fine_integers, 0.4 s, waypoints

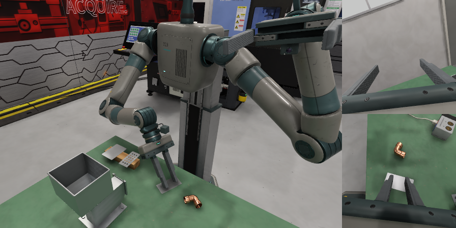R 430 266 18, 7 58 -81, 99 -11 0, 35. L 474 518 547, 99 7 -7, 6 -98 -19, 128. Camera 809 624 593, -64 -60 -48, -69 72 1
43011,26606,1774,-19830,-17698,-6404,3530,47399,51814,54699,-21745,1264,-20110,12800

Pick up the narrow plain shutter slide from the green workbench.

36548,22985,1535,-20626,-17103,-6441,3535,47415,51816,54694,-21737,1264,-20106,12800
